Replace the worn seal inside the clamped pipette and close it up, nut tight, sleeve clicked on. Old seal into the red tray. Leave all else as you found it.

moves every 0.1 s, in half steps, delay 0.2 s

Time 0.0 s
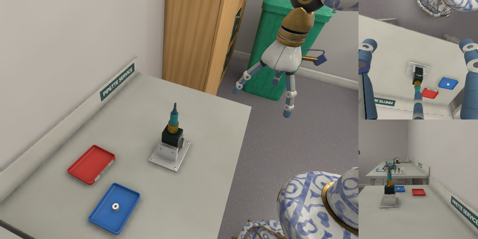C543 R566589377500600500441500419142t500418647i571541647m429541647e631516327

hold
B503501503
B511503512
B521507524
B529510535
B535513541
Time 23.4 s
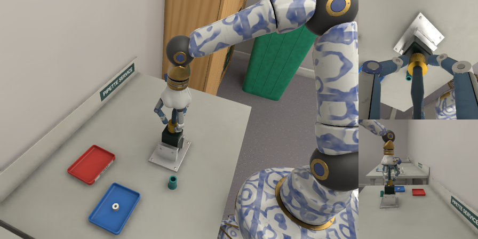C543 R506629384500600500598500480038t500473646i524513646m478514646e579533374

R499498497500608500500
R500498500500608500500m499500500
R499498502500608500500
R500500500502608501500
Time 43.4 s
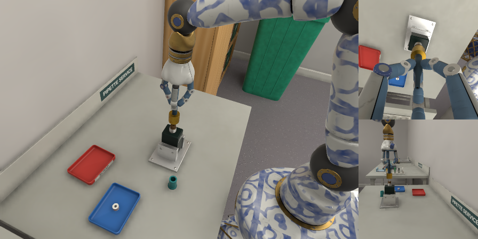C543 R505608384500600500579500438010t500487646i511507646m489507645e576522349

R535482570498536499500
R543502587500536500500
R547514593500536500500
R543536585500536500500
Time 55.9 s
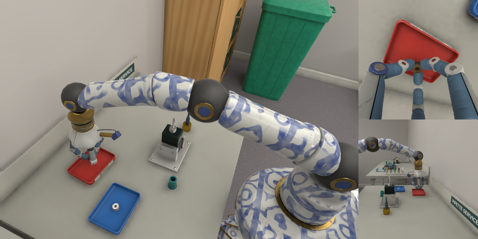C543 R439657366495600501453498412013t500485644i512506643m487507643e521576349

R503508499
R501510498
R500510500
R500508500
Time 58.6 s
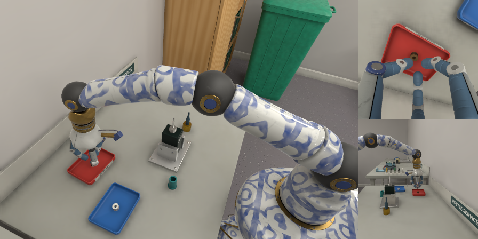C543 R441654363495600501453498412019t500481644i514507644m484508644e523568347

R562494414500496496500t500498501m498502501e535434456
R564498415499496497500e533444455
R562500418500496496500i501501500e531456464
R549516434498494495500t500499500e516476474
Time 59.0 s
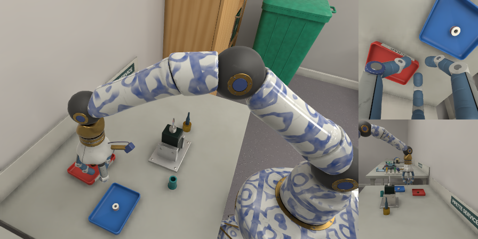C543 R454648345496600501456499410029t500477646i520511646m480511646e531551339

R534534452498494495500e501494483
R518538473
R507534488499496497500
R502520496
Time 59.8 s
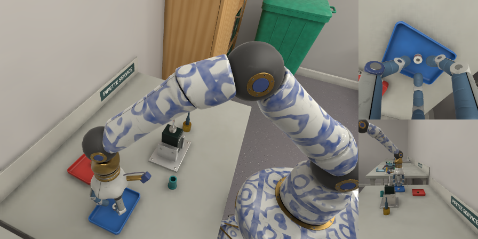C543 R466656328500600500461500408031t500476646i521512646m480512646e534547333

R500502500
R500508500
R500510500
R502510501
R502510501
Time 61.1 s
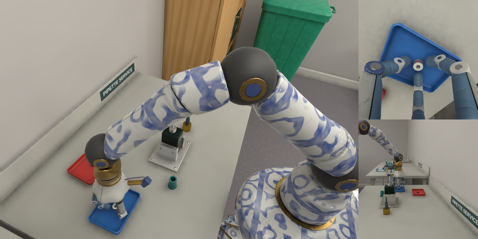C543 R467662328500600500461500408031t500476646i521512646m480512646e532550333

R500510500
R500500500m499501500
hold
hold
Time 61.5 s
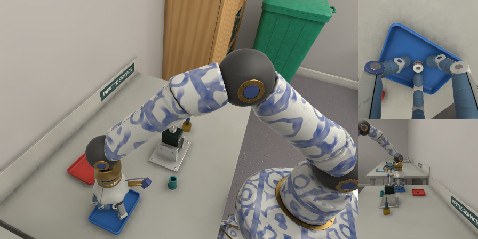C543 R467663328500600500461500408031t500476646i520512646m480511646e531550333

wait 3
Rt500501500m501499500
Rt500504500i497498500m503498500
R500498500
Rt500504500i497498500m504498500
Rt500504500i496498500m504498500
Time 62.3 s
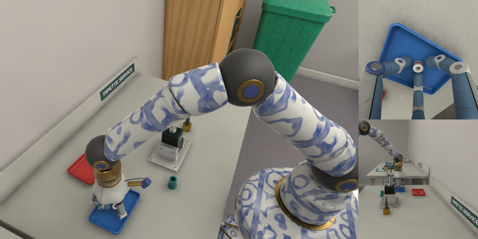C543 R466663328500600500461500408028t500478646i519511646m481511646e531550333

Rt500504500m504498500
Rt500504500i496498500m503498500
Rt500503499i496498498m504497498
Rt500500501i500499500m500499500
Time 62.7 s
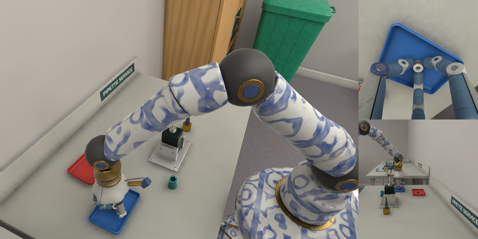C543 R466663328500600500461500408018t500483646i515509646m485509646e531550333

Rt500502499i498499499m502499499
Rt500507497i492496496m508496496
Rt500511494i486492492m514492492
Rt500511494i485491491m515491491
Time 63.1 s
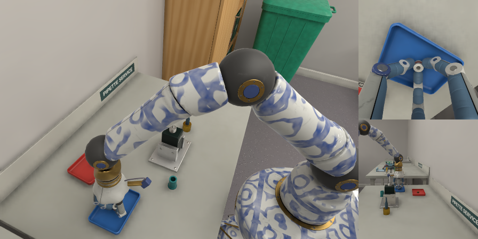C543 R466663328500600500461500408015t500485646i514508646m487508646e531550333

Rt500510495i486492492
hold
hold
R502480501
R502458501
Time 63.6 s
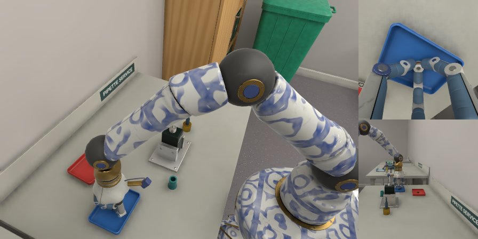C543 R466663328500600500461500408012t500487645i512507645m488507645e531550333

R502432501
R501412503
R508402512
R517404525
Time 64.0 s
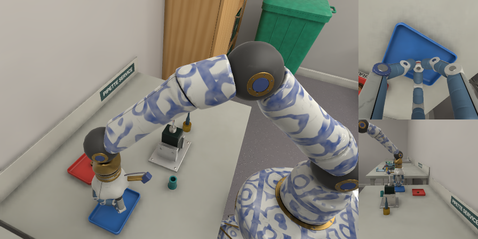C543 R467655328500600500461500408012t500486645i512507645m488507645e534546333

R530416542501494498500
R541430555501488498500
R548444569498486499500
R552456575498484499500
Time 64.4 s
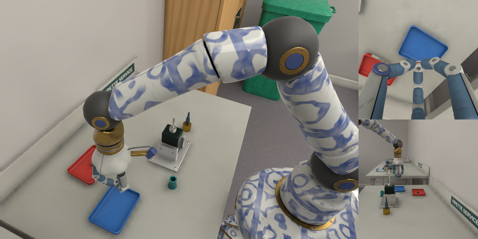C543 R470634334500600500463500407012t500486645i512507645m488507645e544536335

R554462576501484498500
R556464577501484498500
R555464579501486498500
R555464579501486498500
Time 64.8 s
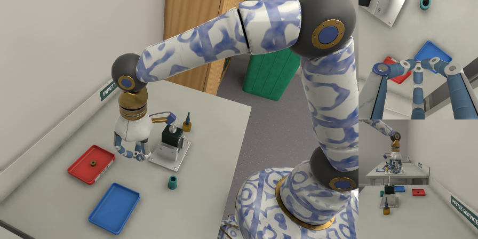C543 R480625348499600499473499404012t500486645i512507645m488507645e557528340

R553464578501484498500
R553464578501484498500
R553468574500486500500
R547476567500486500500
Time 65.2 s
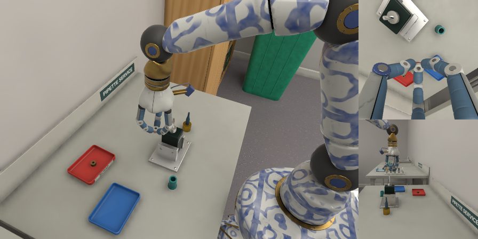C543 R492617365500600500484500401012t500486645i512507645m488507645e567524344

R536500551501484498500
R525524537503484499500
R513536519503486499500
R504532506500486500500
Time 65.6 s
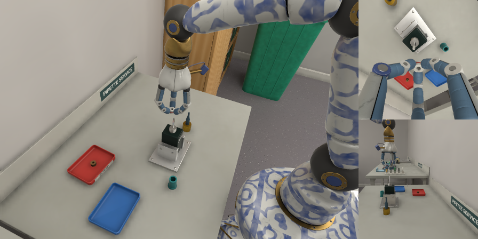C543 R503611380500600499495499400012t500486645i512507645m488507645e573522346

R500520500
R500506500
hold
hold
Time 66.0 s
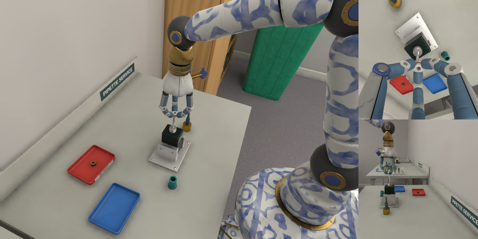C543 R506618384500600500507500400012t500486645i512507645m488507645e572523348

Rt500509496i486494493m515492491
R499504502
R499508502
R499510502
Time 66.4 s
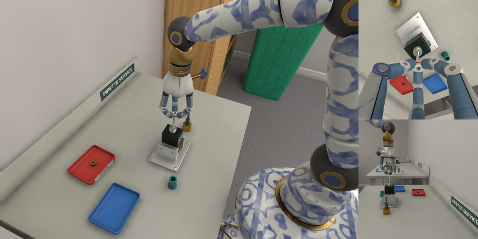C543 R506618384500600500506500400012t500486645i512507645m488507645e572523348

R499508502
R499508502
R500510500
R500510500
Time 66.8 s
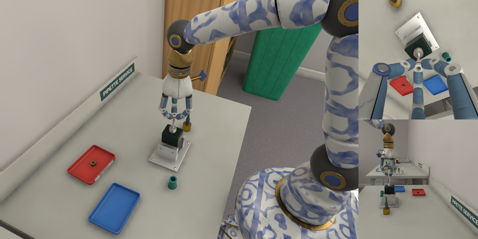C543 R505620384500600500506500400012t500486645i512507645m488507645e571523349

R500510500
hold
hold
hold
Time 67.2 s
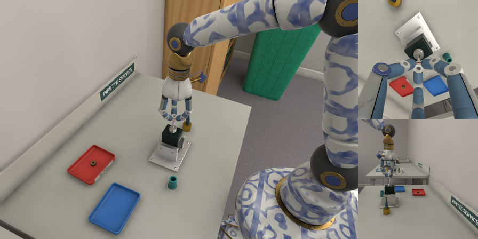C543 R505622384500600500506500400012t500486645i512507645m488507645e570524349

R500508500t500516491i478488485m523488484
R500516500t500522486i471484477m530484476
R500522500t500523486
R500526500
R500530500t500522487m530483476
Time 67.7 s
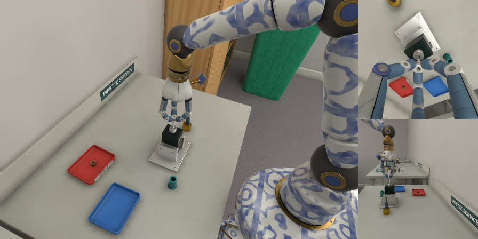C543 R505623384500600500506500400010t500487645i511506644m488507644e570524349

R500532500
R500530500
R500528500
R500524500i470487478m529482476
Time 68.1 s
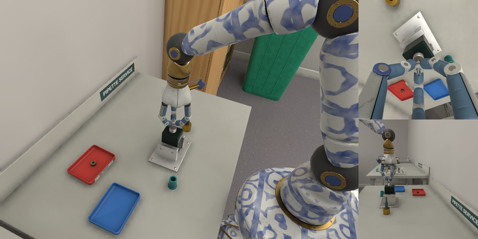C543 R505628384500600500506500400010t500487645i512505644m489507644e568525351

R500522500
R500520500
R500518500
hold
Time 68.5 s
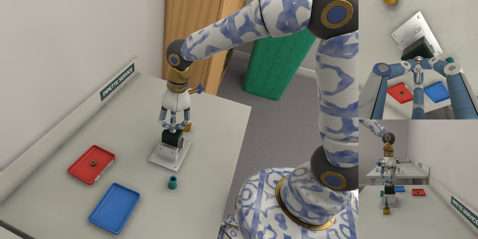C543 R505632384500600500506500400010t500487645i512505644m489507644e567526352

R499516502501500498500t500523486i472485479m529483478
hold
hold
R499508502
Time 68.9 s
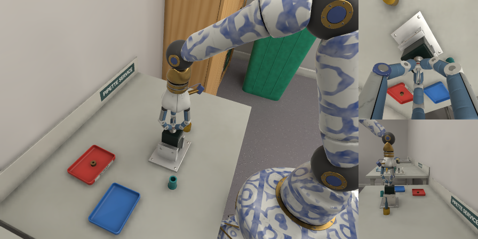C543 R505632384500600500507500400010t500487645i512505644m488507644e567526352

R500500500t500518490i478488485m523486484
R500500500t500506497i492496496m508495496
Rt500499500i499500500m500499500
Rt500499500i500501500m499500500
Rt500499499i501501499m499501499
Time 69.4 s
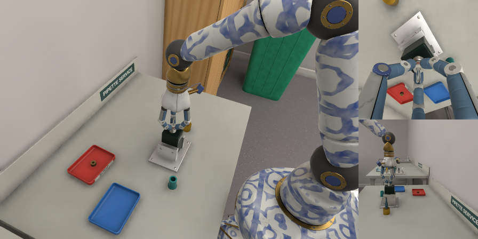C543 R505632384500600500506500400013t500486645i513506645m488508645e567526351

Rt500499499m499501499
hold
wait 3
R500480500500484500500
R502458501500466500500
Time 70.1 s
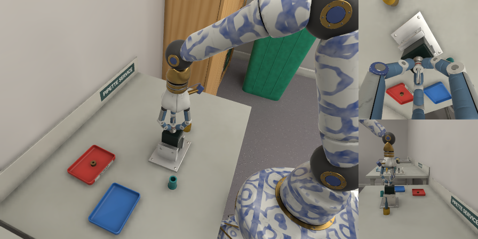C543 R505632384500600500506500400016t500484644i514507644m486509644e567526352

R501434503500462500500t500499500
R502422505500462500500t500494501i504503501m496502501
R509432519500462500500t500492502i506505502m494503502
R519454537500462500500m494503502
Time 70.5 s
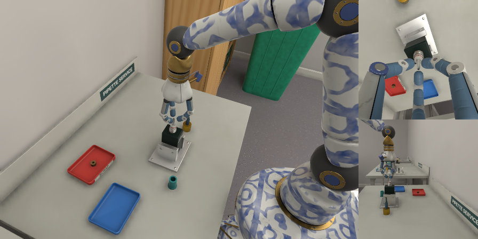C543 R506621385500600500529500404017t500483645i514507644m486509644e570524350

R531480559498462499500t500496501i504503502m496502501
R539498576498462499500
R538512573500466500500
R533516563502472501500i501501500m499500500
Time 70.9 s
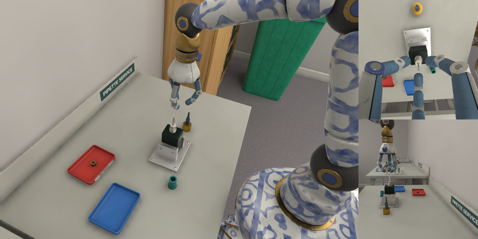C543 R511613394500600500556500417032t500476646i520511646m480512646e575523351

R531524558501474498500e520514553
R529546554501470498500e545530592
R526568551501464498500e558546611
R518576534502462501500e552556604
